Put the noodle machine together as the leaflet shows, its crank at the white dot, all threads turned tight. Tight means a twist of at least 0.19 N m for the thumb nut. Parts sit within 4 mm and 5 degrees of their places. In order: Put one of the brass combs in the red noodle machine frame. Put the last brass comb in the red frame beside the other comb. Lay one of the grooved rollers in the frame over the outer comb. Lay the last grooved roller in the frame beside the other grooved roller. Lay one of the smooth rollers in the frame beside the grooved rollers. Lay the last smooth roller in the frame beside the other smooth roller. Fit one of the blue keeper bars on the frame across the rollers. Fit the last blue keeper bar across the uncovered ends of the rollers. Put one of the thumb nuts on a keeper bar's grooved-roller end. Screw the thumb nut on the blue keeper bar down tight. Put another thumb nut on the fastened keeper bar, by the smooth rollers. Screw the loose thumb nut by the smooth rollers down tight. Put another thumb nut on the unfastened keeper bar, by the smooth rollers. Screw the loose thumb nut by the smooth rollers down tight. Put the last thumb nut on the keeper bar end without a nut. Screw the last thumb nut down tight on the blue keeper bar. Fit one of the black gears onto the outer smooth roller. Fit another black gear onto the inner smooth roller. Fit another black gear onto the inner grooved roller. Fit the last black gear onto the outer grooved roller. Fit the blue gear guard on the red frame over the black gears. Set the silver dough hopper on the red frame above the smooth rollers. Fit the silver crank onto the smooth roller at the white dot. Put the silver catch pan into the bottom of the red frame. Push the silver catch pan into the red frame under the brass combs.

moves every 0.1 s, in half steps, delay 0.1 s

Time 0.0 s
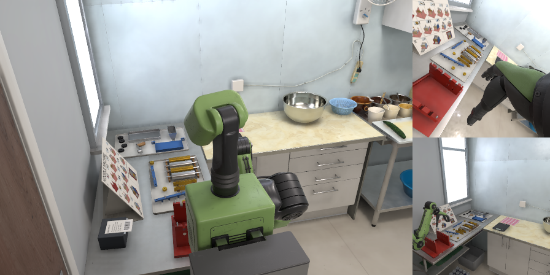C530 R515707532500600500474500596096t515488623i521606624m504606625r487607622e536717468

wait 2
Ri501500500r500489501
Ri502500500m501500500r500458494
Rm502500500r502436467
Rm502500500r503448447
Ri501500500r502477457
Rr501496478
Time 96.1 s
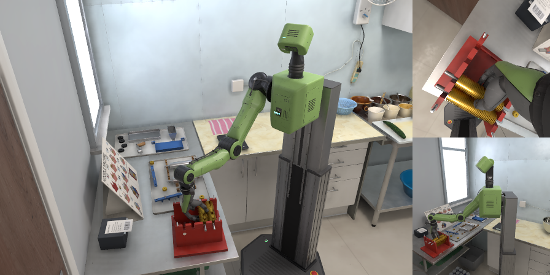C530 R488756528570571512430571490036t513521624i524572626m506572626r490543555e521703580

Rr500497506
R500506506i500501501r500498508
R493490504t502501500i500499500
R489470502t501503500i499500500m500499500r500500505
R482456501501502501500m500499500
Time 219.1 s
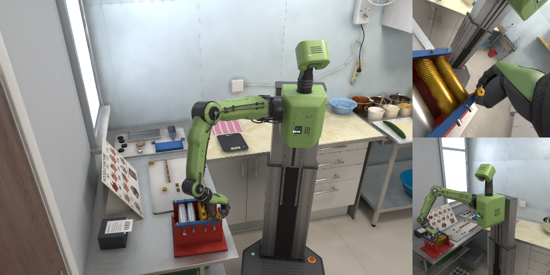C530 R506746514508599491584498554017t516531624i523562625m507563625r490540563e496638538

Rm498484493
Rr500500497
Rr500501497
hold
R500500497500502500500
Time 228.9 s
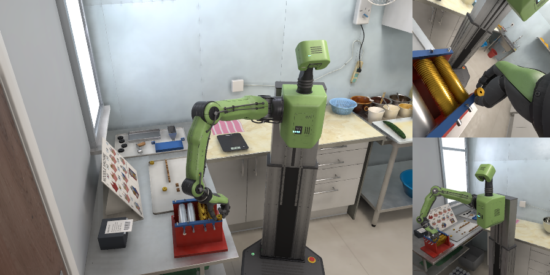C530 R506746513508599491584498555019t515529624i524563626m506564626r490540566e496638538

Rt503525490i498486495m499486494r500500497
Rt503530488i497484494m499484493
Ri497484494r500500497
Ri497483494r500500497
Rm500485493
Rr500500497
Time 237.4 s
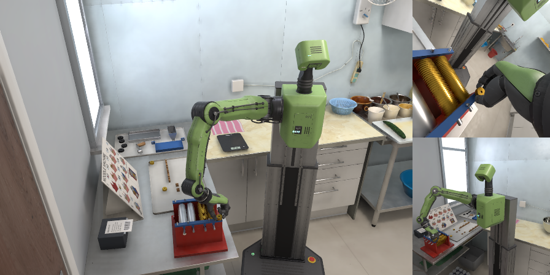C530 R506746513508599491584498555016t515532624i524562625m505563625r490540561e496638538

R501498499500506503500
R503498500501514504500r500501497
R503498500500524506500t503522492m500489496
R503498500501532507500t503525490i497487496m500488495
R503498500501536507500t504528488i497486495m500486494r500501499
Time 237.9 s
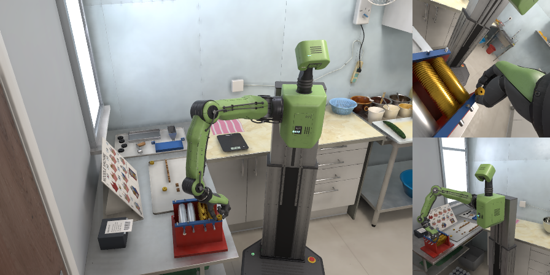C530 R506746513503599490590501543016t515532624i524562625m506563625r490541557e494637541

R503498500501536507500t505530487i497485494m500485493r500502499
R501498499503538506500
R501498499503538506500
R501498499503538503500i497486495
R500498497501538501500
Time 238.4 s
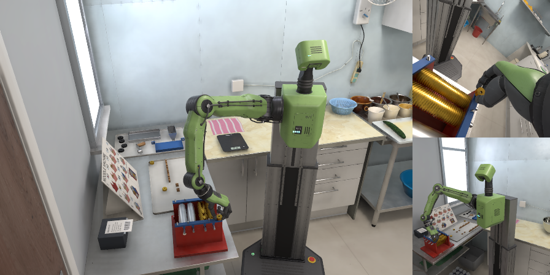C530 R506746514495600493599505511016t513531624i524561625m507563625r490543556e489635549

R500498497503538500500
R500498497503538500500t508531487
R500500497503532500500
R499500496501524499500
R499498496501514499500t510531487
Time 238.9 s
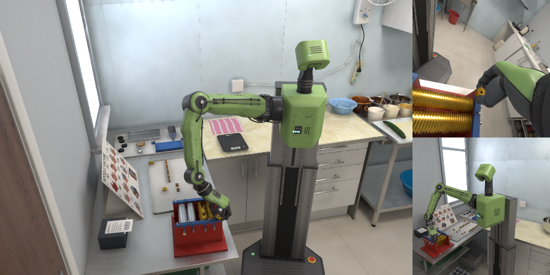C530 R506746514494600498598505479016t512532624i523561625m507564625r490543556e485636556

hold
hold
R499500496500502503500t504527488i498488496m499485494
Rt501513496i499494498m499493498
Rt499500500i500501500m500501500
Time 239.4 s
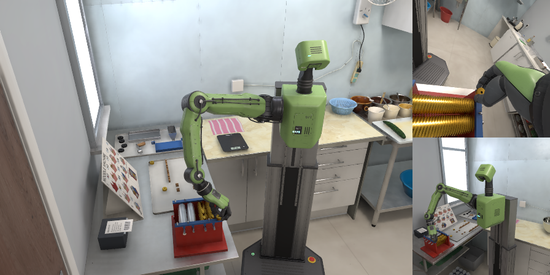C530 R507746514494600499597505474015t517532624i523561625m507564625r490543556e485636556

Rt499498500i500502500m500502500
Rt500497500i500503500m500503500
Rt500497500i499503500m500503500
Rt499492500i499506500m500506500r500499503
Rt499494500i500507500m500503500r500499505
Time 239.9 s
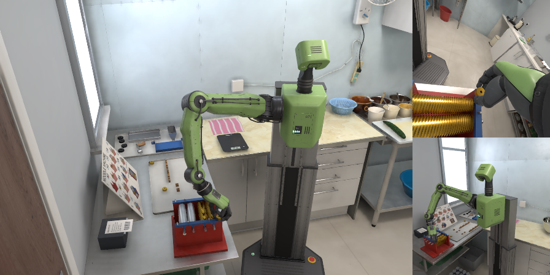C530 R506746513494600499596505474024t517528625i524566625m507568625r490543556e485636556

Rr500499506
Ri500501500r500499506
Rt499499500i500501500m500501500r500499505
R500500506500480497500t499491500i500508500m500508500
R498500515503452494500i500508500r500499502
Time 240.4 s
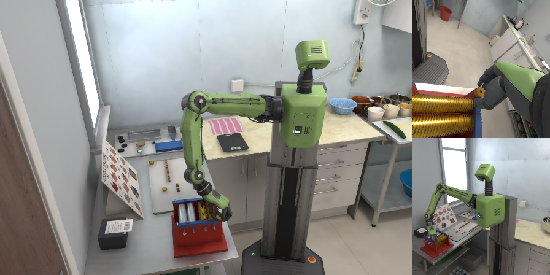C530 R506746514494600498597505476034t515522625i523572625m507572625r490541565e485636555

R499498517506438492500t500493500
R504496513506440489500
R512496510503458492500
R522498506
R528500507499496501500
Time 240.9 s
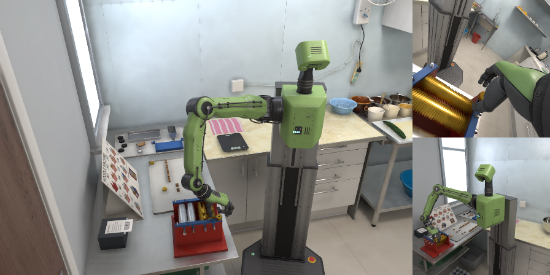C530 R508745517502600500598498521050t515514625i523579625m507579625r490540566e491636545

R530500505
R528500504498500504500
R528500504
R530500500498496507500t497505499
R530500494495494510500t495507499
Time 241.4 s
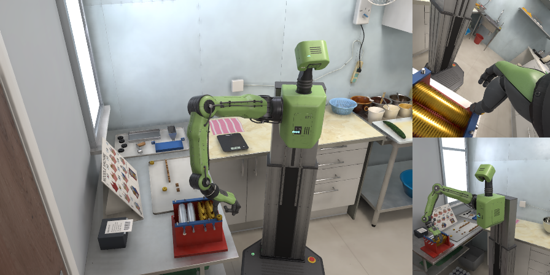C530 R515746519499600499598501522056t520508625i523579625m507579625r490540566e494634543

R523502484494492514500t493508499
R514502474495492518500t489508499
R500502467498492515500t488508500
R488500467t482508500
R480498470t479505500
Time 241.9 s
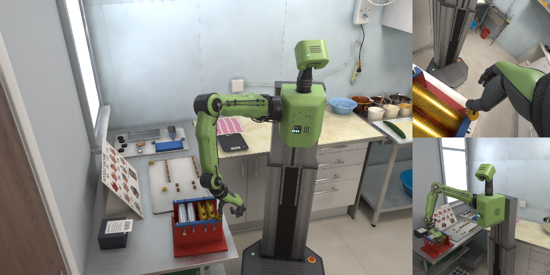C530 R518746516488599497596512526049t532515624i523579625m507579625r490540566e500631537

R471498478497498497500t475502500
R465498486499500493500t470498500
R466498493499502490500t468492500
R472500493499500493500t468486500
R479502489t470480500
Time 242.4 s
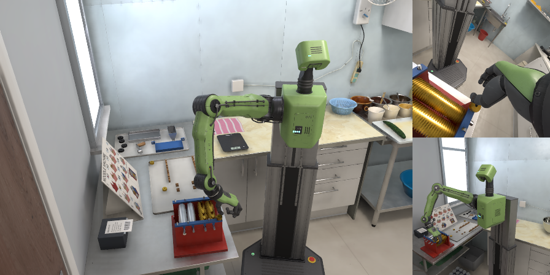C530 R514745516495600499597505523032t524532622i523579625m507579625r490540566e495634541

Rt470475499
R485502478497498503500t471472498
Rt470468497
Rt470466496
R484502480497498500500t470464495
